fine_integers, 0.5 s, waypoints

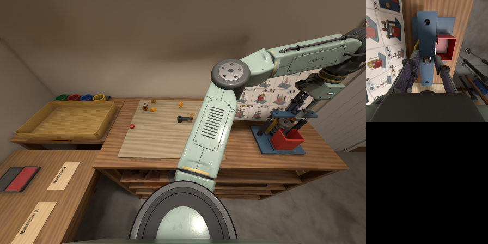R 606 -473 984, 1 0 -100, -100 1 -1, 34. Base. Head 0 49. Camera 235 0 1337, 66 0 -75, 0 -100 0
60603,-47259,98353,-22082,22309,-75,3361,0,0,0,17,8476

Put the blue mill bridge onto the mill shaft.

60610,-47213,97189,-22033,22450,32,2378,-66,-31,1,18,8474
